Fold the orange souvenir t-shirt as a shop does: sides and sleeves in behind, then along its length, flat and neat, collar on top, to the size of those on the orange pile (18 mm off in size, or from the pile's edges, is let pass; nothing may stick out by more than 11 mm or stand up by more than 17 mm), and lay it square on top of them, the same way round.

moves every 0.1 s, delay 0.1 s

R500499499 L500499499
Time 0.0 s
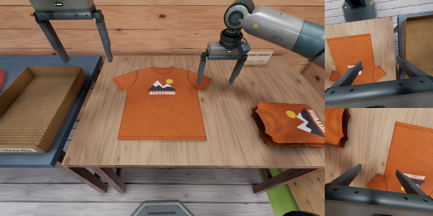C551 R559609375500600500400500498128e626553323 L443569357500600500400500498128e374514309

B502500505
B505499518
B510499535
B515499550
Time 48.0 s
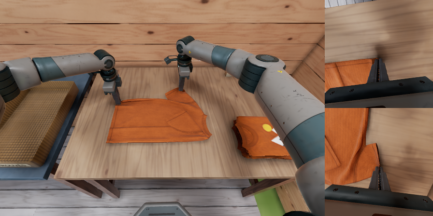C551 R529652410500600500497500600003e580570340 L442656387500600501497499600003e387565325

R501480489503500500500 L500492496504500500500
R501480487503500500500 L501492495504500500500
R501479486504500500500 L501491495504500500500
R501479485504500500500 L501491495504500500500
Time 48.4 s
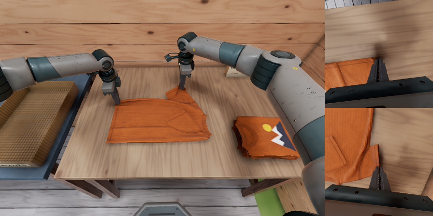C551 R530645406500600505497495600003e588566339 L442654386500600506497494600003e384564323

R501479484504500500500 L501491494505500500500
R501480483504500501500 L500491493505500500500
R501479482504500501500 L500491493505500500500
R501480480504500501500 L501491493505500500500
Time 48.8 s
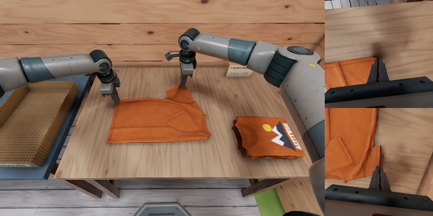C551 R530638400500599511497489599003e596562338 L442651384500599512497488599003e380562321

R500480478504500500500 L501492492505500500500
R501481477504500500500 L500492491505500500500
R501480475504500500500 L501492491506500500500
R501482473504500500500 L500492490506500501500
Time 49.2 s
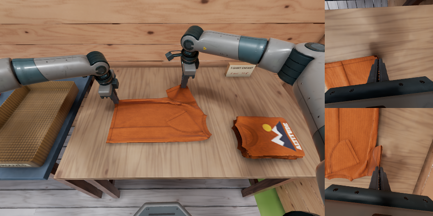C551 R530631393500599516497484599003e603559335 L442648382500598518497482598003e376561318

R501483472504500500500 L500493490506500501500
R501485470505500500500 L500493489505500501500
R501486469505500500500 L501494489506500500500
R501492468505500500500 L501496489506500500500
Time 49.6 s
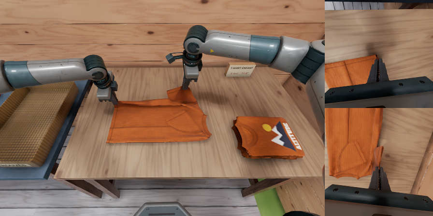C551 R530625383500597523497477597003e609556333 L442646378499597525497474597003e373560316

R501499467504500501500 L501499488506500500500e493500494
R501506468504500501500 L500501488505500500500
R501510470504500500500 L500502489505500500500
R501512472505500500500 L501503490506500500500
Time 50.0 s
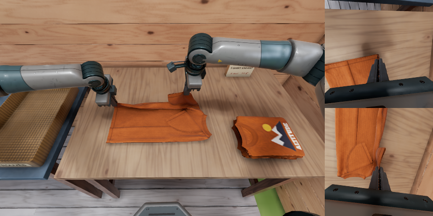C551 R530625372499596529497471596003e613558331 L442646375499595533497467594003e370561313

R501513473505500500500 L501503491506500500500
R501514474504500500500 L501504491506500500500
R501514476504500500500 L500504491505500500500
R501516478504500500500 L500505492505500501500
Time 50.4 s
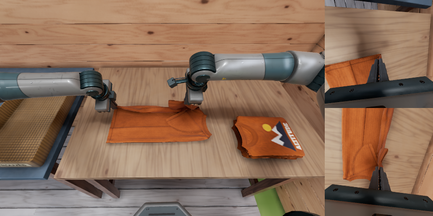C551 R530631361499594535497465594003e615562329 L442647371499591540497460591003e368563311

R501517480504500500500 L500505492505500501500
R501517482504500500500 L501505493506500500500
R501517482504500500500e499513498 L501504493505500500500
R500516483504500501500 L501505494505500500500
